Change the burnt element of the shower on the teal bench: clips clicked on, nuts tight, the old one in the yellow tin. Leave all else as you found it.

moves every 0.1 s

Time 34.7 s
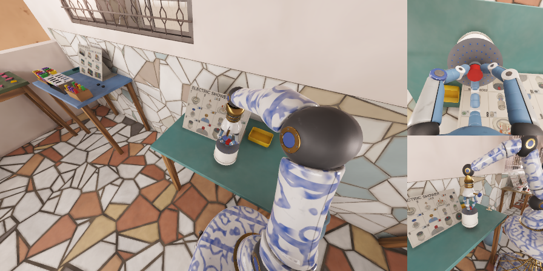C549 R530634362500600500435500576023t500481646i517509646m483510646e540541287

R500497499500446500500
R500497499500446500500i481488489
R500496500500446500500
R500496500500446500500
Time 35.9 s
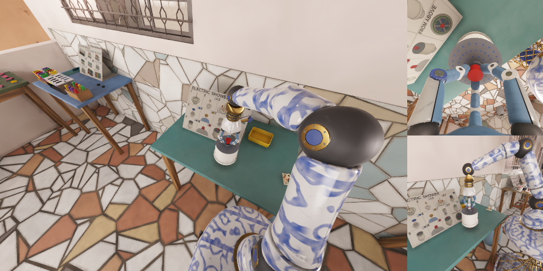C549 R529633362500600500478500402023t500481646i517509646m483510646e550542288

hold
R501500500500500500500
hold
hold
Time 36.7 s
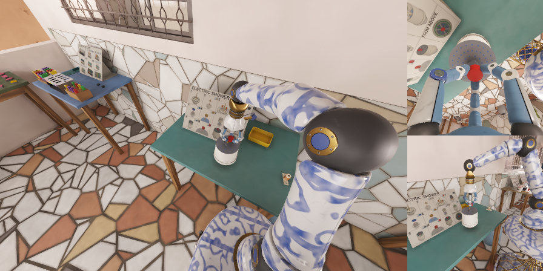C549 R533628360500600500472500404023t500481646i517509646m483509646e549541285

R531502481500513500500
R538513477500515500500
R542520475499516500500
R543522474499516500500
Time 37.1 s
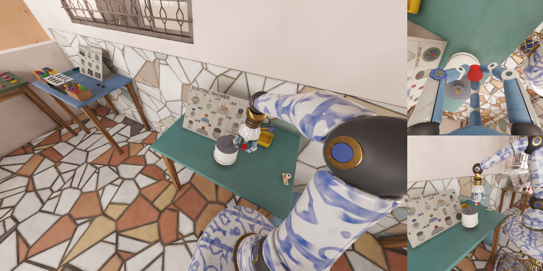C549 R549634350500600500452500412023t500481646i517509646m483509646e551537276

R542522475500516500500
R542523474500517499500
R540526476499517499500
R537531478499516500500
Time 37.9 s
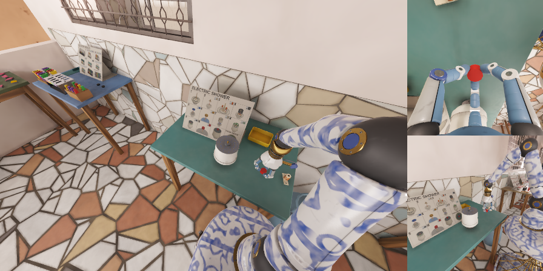C549 R575663333499600500416499446023t500481646i517509646m483509646e560540279

R502535499500511499500
R500526500500507499500
R499517500501504500500
R499511500
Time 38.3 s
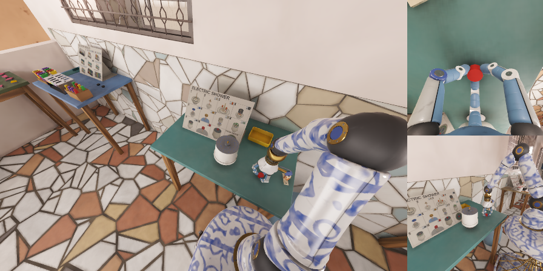C549 R575674333500600500411500454023t500481646i517509646m483509646e564545287

R500506500
R500502500
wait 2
R500501500
R500502500
R500503500
hold
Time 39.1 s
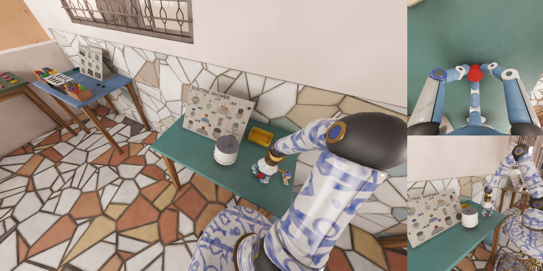C549 R575675334500600500411500454023t500481646i517509646m483509646e564545288

hold
Rt500508497i490494495m510494495
R500502500t500500499i499500500m501500500
Rt500499500i501500500m499500500
Rt500498500i501501500m499501500
Rt500498500i502501500m498501500
Rt500497500i502501500m497501500
Rt500490501i509505501m491505501
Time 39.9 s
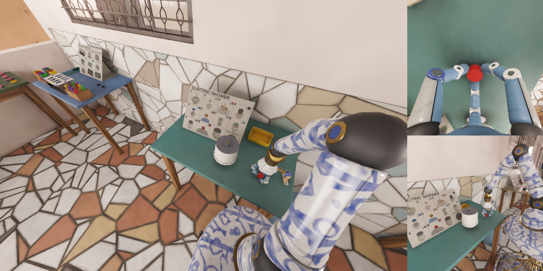C549 R575675334500600500411500454028t500478645i519510645m481511646e564545288

Rt500482501i516509501m484509501
Rt500474500i522514500m478513500
Rt500471499i527516499m474516499
Rt500470497i529517497m472517497
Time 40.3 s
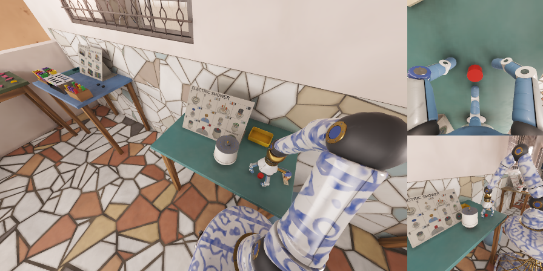C549 R575675334500600500411500454083t500448646i541524645m458524646e564545288

Rt500482499i529517495m472517495
Rt500491501i528516494m473516494
Rt500493502i514508499m489506500
Rt500489502i504502504m496502504
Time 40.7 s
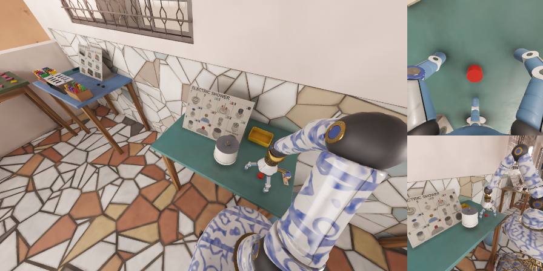C549 R575675333500600500411500454137t500431646i570541642m431540642e564545289

Rt500485500m501499505
Rt500488499
Ri498499502
Rt500498499
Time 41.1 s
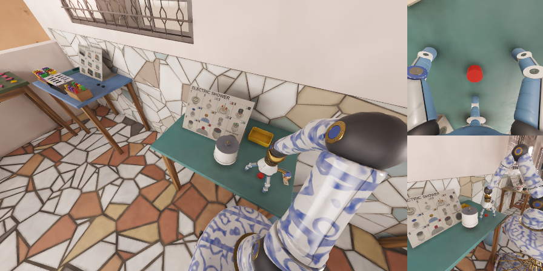C549 R575675333500600500411500454142t500417645i568539646m432539646e564545289

Rt500501500
Rt500502501
Rt500504502m501499501
R500500500t500504501
Rt500504501i498499501
R500497500
R500492500
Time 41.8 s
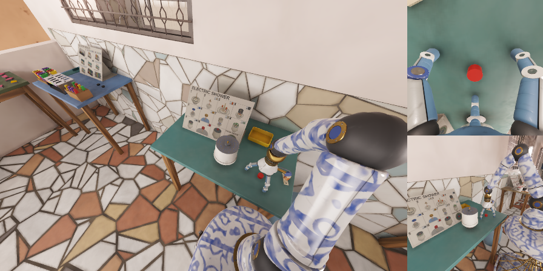C549 R575674333500600500411500454139t500422647i567538647m432539647e564545288

R500486500500502500500i500501500
R500481500500505500500i501501500
R498479501499508500500
R496478502499512500500t500499500
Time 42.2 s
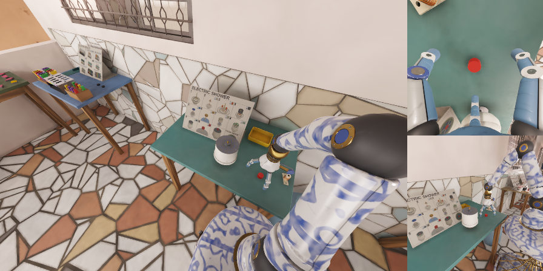C549 R575666334500600500407500462139t500423647i568539647m433539647e561542283

R495479504500513500500
R493480505500514500500
R491481506500514500500
R489482506500514501500
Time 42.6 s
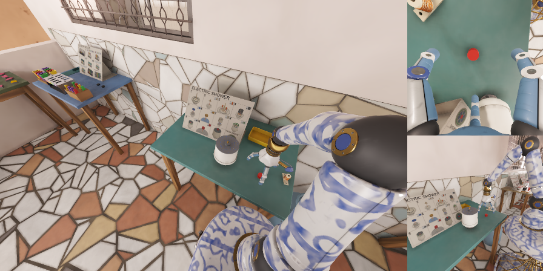C549 R571657336500600500402500483140t500422647i568539647m433539647e557539279

R488484507500513501500
R487485508499513500500
R486486509499513500500
R485487509500514501500
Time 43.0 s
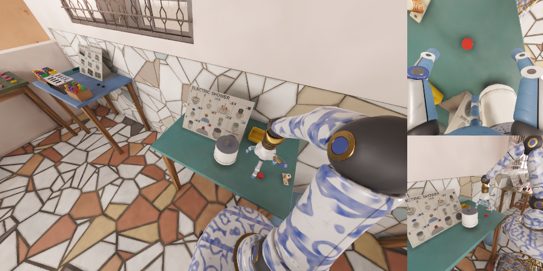C549 R566651339500600500400500503140t500422647i568539647m433539647e553538277

R485487509500514501500
R484488510500513500500
R484489510500513500500
R484488509500514501500
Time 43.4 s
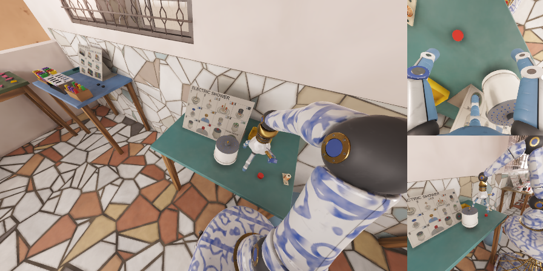C549 R559646344499600500403499523140t500422647i568539647m433539647e551537277

R485488509500514501500
R484488510500514500500
R484489510500513500500
R484488510500513501500
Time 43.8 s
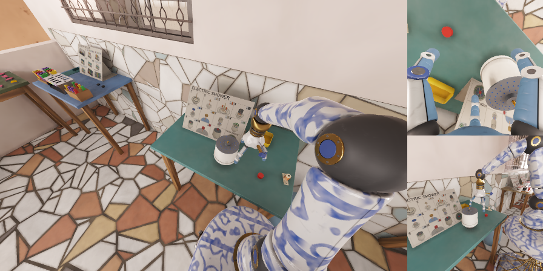C549 R552641348499600500410499543140t500422647i568539647m433539647e548537277

R484489509500514501500
R483489509500514500500
R484488510500513500500
R484488510501514500500
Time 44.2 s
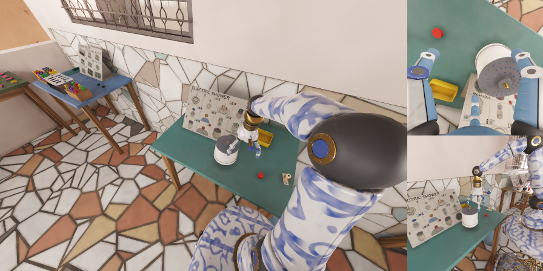C549 R545636352499600501421499561140t500422647i568539647m433539647e546538278

R484489509501514501500
R484489510500513501500
R483490510500513500500
R482492511500514500500
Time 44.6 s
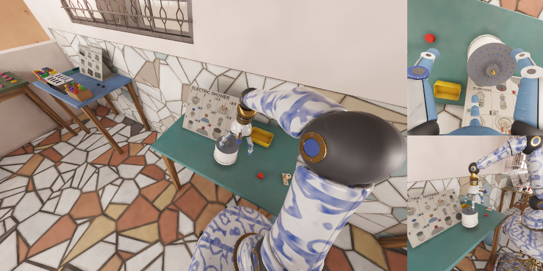C549 R538631357499600501435498576140t500422647i568539647m433539647e544538280

R482495510500514500500
R483500511501513501500
R485507509501513501500
R489514506500514500500
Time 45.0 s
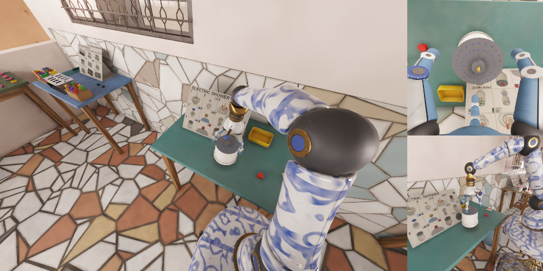C549 R531632361499600502452498588140t500422647i568539647m433539647e542540284

R494518504500512500500
R498521502500508500500
R499521500501504500500
R500520500
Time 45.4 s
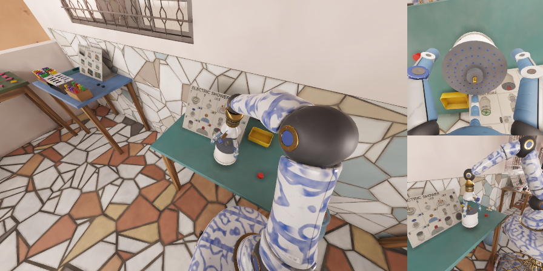C549 R529641362499600502461498592140t500422647i568539647m433539647e541542288

R500514500
hold
hold
hold
hold
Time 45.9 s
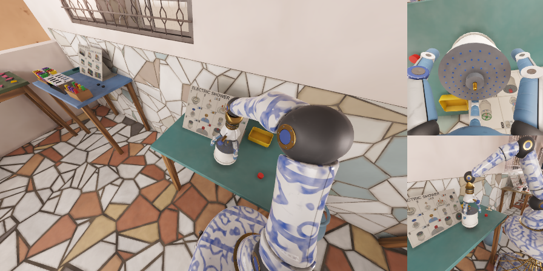C549 R529644362499600503461497592140t500422647i568539647m433539647e541543289

Rt500503500i498499500m501499500
Rt500505500i496498500m503498500
Ri497498500
Rt500503499i497498499m503499499
Rt500502499i497498499m503499499
Rt500502500i497498500m503498500
Rt500503500i496497500m504498500
Rt500503500i495497500m504498500
Rt500503500m504498500
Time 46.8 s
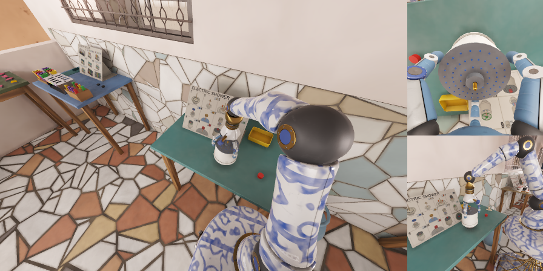C549 R529644362499600503461497592120t500431646i558534646m441534647e541543289

Rt500503500i495497500m504498500
Rt500502500i499500500m501500500
Rt500505501i491495501m508495501
Rt500512502i482489501m518490501
Rt500518502i474485500m525485500
Rm524486500
R500495500
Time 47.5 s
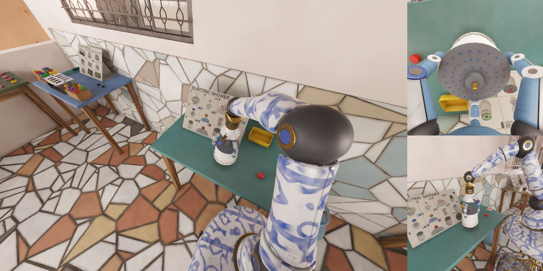C549 R529644362499600502461498592115t500433647i556532647m443532647e541543289

R500488500i476487500m524487500
R500479500
R501470499
R501460499
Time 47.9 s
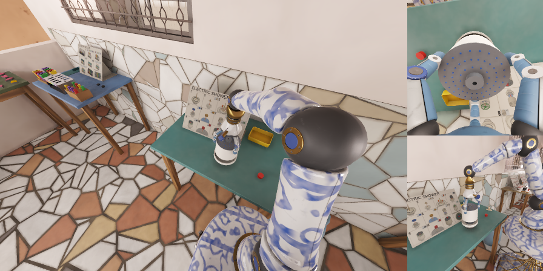C549 R530633361499600503461497592115t500433647i556532647m443532647e541541286

R501452500500501500500
R502450500500503500500
R507452501499505500500
R521462501499507500500
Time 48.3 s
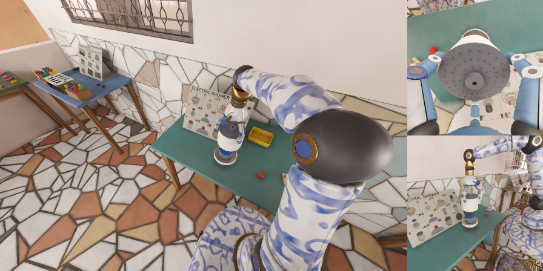C549 R532613362499600503466497594115t500433647i556532647m443532647e541538280

R535475501500508500500
R546490502500510500500
R551501502500511500500
R553508502500511500500
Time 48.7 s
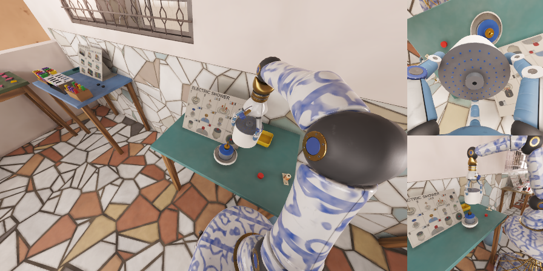C549 R552610362499600503481497598115t500433647i556532647m443532647e545538280

R552512502500510500500
R548519502500510500500
R543528501500511499500
R531539500500511499500e505506513
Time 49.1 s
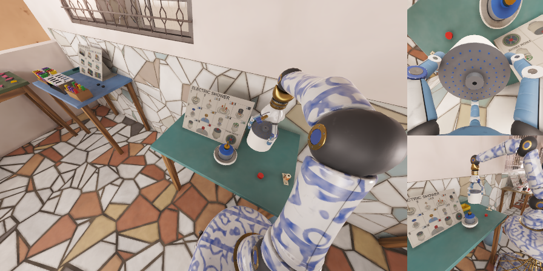C549 R572620363499600503496497600115t500433647i556532647m443532647e551540284

R519547500500511499500
R508551501500510499500
R502552500500510500500
R499549499501510500500
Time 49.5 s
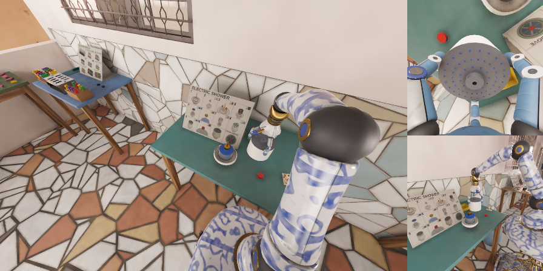C549 R575642363500600502512498599115t500433647i556532647m443532647e552544291

R498545499501509500500
R499535500500507500500
R499525500500505499500
R499516500
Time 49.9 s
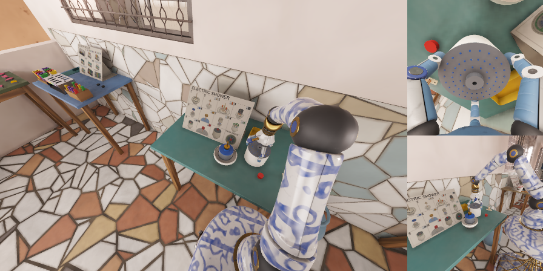C549 R575656363501600502521498598115t500433647i556532647m443532647e553548297

R499510499501501500500
R500505499
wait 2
Rt500508501i488493501m512493501
Rt500501500i500500501m500500501
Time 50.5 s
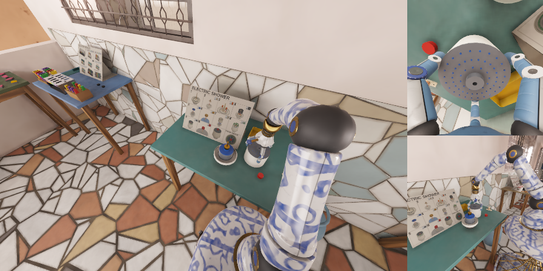C549 R575658363501600503522497598116t500433647i556532647m443533647e553549298

Rt500499500i501500500m499500500
R500502500t500498500i501501500m499501500
Rt500498500i501501500m499501500
Rt500497500i502501500m498501500
Rt500494500i506504500m494503500
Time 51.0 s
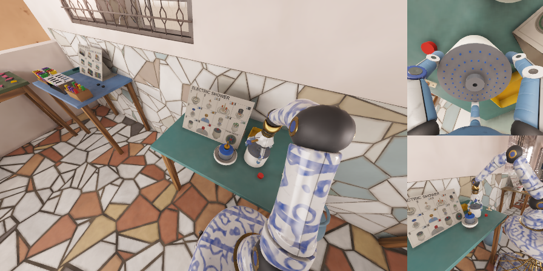C549 R575658363501600503522497598122t500430647i559534647m440535647e553549298

Rt500495500
Rt500498500
hold
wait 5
R500499500
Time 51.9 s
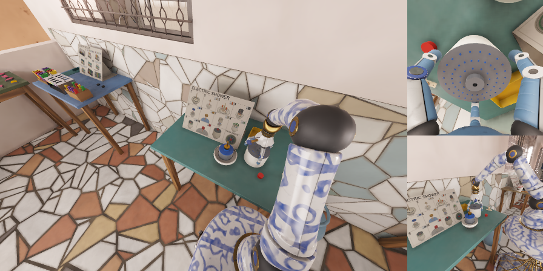C549 R575658363501600503522497598133t500426647i564537647m435537647e553549298

R500496500
R500491500
R500486500
R500481499
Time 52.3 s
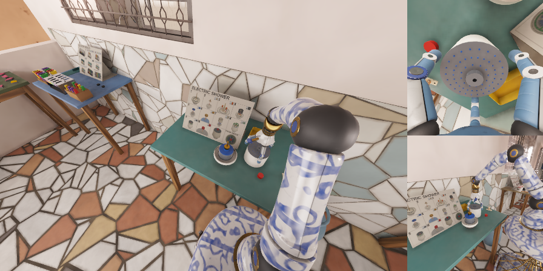C549 R575655363501600503522497598133t500426647i564537647m435537647e553548296

R500480500
R500482500
R500489500
R500495500
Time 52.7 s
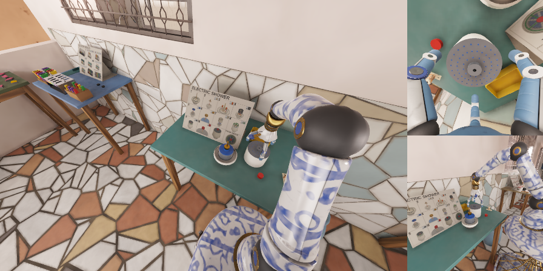C549 R575648363501600503522497598133t500426647i564537647m435537647e552545293

hold
hold
hold
R498493500499504500500t500506500i495497500m505497500
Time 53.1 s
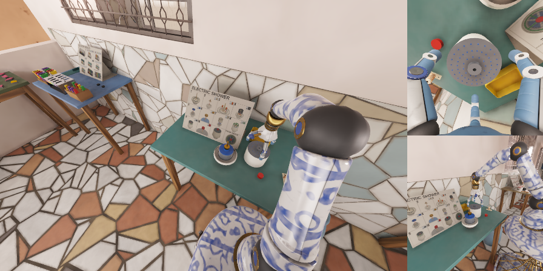C549 R575647363500600503522497597133t500426647i564537647m435537647e552545293

R496486500499508500500t500511500i491494500m510494500
R492484500500510500500t500511500i490494500m511494500
R489485499500511500500t500508500i490494500m510494500
R487486499500511500500i490494500m511494500
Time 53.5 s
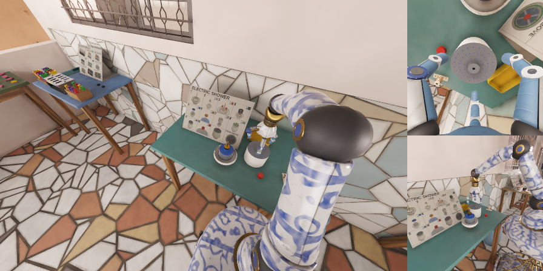C549 R571640363501600502537497593105t500438647i552530647m448530647e550544291

R485488499499511500500t500504500i490494500m511494500
R483490500499511500500t500505500i490494500m511494500
R482491500500511500500t500508500i490494500m510494500
R482492499500511500500t500509500i490494500m510494500
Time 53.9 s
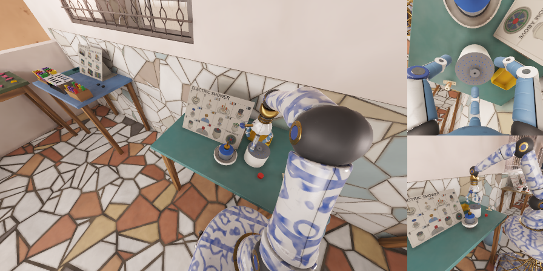C549 R564636362501600502552498585081t500446647i540523647m461523647e546542289

R482493499499511500500t500509500i489494500m510494500
R482494499499511501500t500508500i489494500m510494500
R482494499500511501500t500510500i491495500m504498500
R482494499500511500500t500512500i495497500m505498500
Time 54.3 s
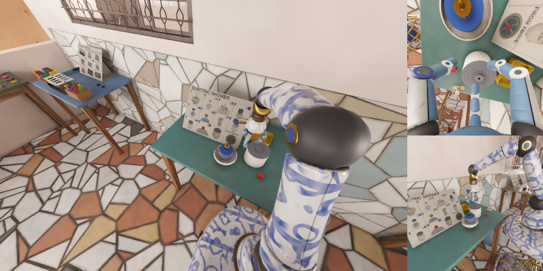C549 R556633362501600501566498575057t500457647i528516647m470517647e543541287

R481494500500511500500t500512500i497498500m504498500
R482494500500510500500t500502499i497498499m503498499
R482493499500511500500t500506498i490494497m511493497
R482493499500511501500t500502500i499500500m500499500
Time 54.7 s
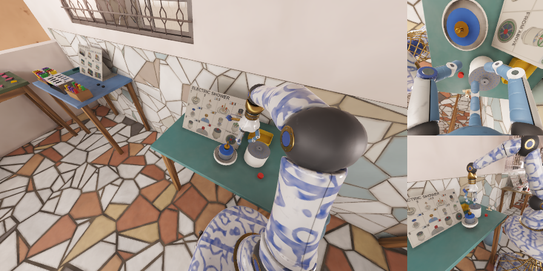C549 R548631362501600501577498564041t500466646i522513645m477513645e540541285

R481494499499511501500t500508498i494497498m506496498
R481495499499511500500t500500501i505503501m496503501
R481496500500511500500t500501500
R481497500500511501500t500500501
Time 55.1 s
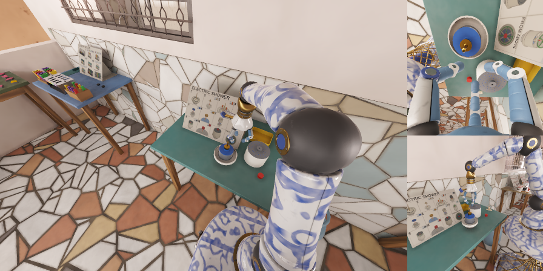C549 R540629362501600500587499550043t500469646i525515646m475515646e538540285

R481499499500511501500i502501501m498501501
R481503499500511500500
R483506499500511500500
R486511500500511500500
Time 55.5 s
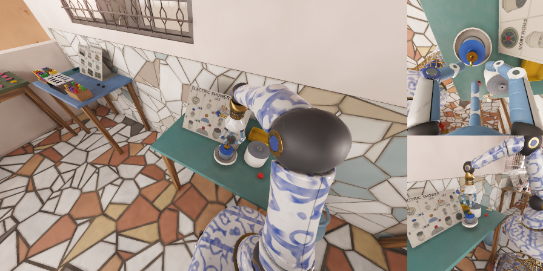C549 R532631362501600500594499535045t500470646i526515647m474515647e535541285

R490515500500511501500
R494518500500510501500
R497519499500508500500
R498519499
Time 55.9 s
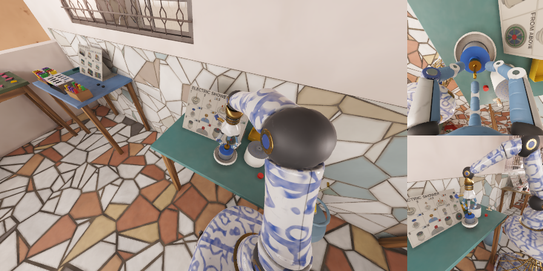C549 R530639362500600500598500522045t500470646i526515647m474515647e533542287

R500518500
R501518500
R500516500
R500509500
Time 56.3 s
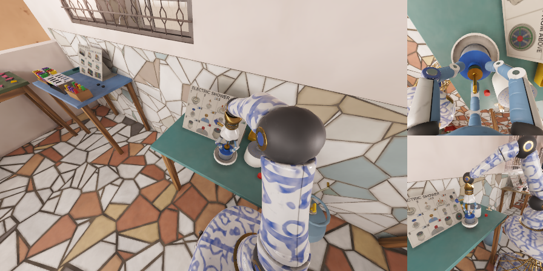C549 R530646362500600500598500522045t500470646i526515647m474515647e532544290

R500503499
hold
R500500500
hold
hold
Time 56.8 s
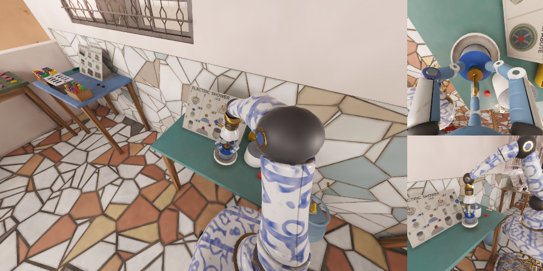C549 R530646362500600500598500522045t500470646i526515647m474515647e532544290

R500499500500501500500t500505500i496497500m504498500
hold
R500500500t500505500i495497500m504497500
Rt500505500i495498500m504497500
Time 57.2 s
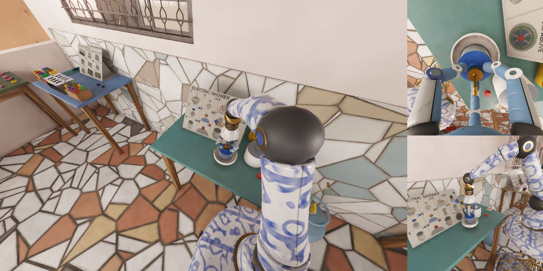C549 R530646362500600500598500521034t500475646i522512647m478513647e532544290

Rt500505500i495498500m504497500
Rt500505500i495498500m505498500
Rt500505500i495497500m505498500
Rt500499500i499499500m505498500
Rt500503498i496497498m504498498
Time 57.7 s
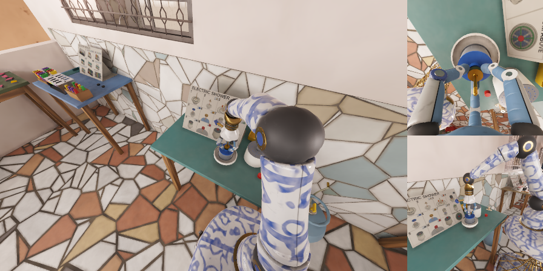C549 R530646362500600500598500521026t500478647i518511647m482510647e532544291

Rt500510496i488493494m511493494
Rt500514494i484491491m514492492
hold
R500499500500488500500t500512495i485492492
R500499500500468500500
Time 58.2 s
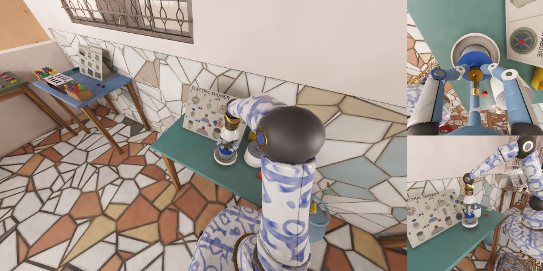C549 R529646362500600500594500534023t500480646i516511646m482509646e532544291

R501499500500454501500i486491493
R501499500500449501500i486490492m516492492
R501499500500449500500t500514494i484489491m518492491
R500499500500448500500t500515493i482488489m519491489
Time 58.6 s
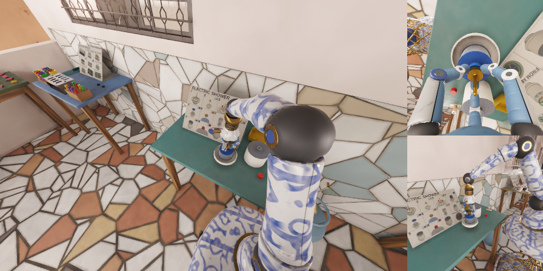C549 R530646362500600500545500589023t500480646i517510646m483509646e536544291

R500499500500449501500t500516492i481488488m520490488
R500499500500448501500
R500499500500448500500m520490489
R500499501500449500500
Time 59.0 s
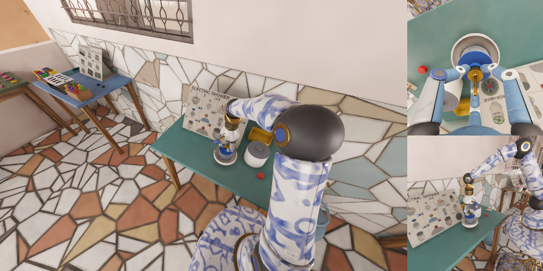C549 R530646361500600500471500596023t500481646i516510646m483509646e540544291

R500499501500448500500
R500499500500448501500
R500499500500448501500
R500498500500448500500
